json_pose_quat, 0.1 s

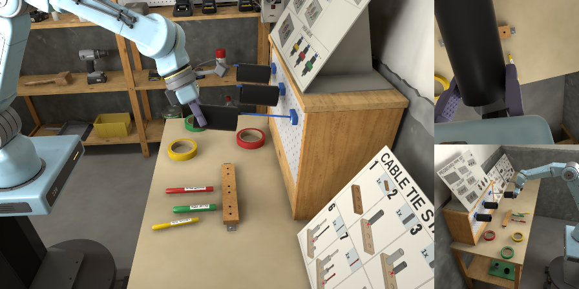R 656 -140 277, 38 -22 -90, 4 -97 25, 56. Camera 705 -761 643, -2 82 -57, 100 -1 -5
{"arm": {"position": [0.656, -0.140, 0.277], "rotation": [0.120, 0.974, 0.045, 0.188], "gripper": 0.056}}

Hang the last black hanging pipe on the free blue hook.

{"arm": {"position": [0.681, -0.137, 0.277], "rotation": [0.121, 0.973, 0.045, 0.189], "gripper": 0.047}}
